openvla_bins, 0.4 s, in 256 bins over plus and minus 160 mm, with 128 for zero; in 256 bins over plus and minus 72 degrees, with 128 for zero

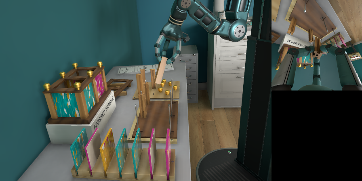R 117 -128 932, -28 96 3, 7 5 -100, 22, tips 0 -17 151, 17 10 152, -18 11 152. Base. Camera 525, -11 -91 -40

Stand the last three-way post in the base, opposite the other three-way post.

132 133 101 147 86 104 13 128 128 128 127 129 128 128 128 128 128 128 128
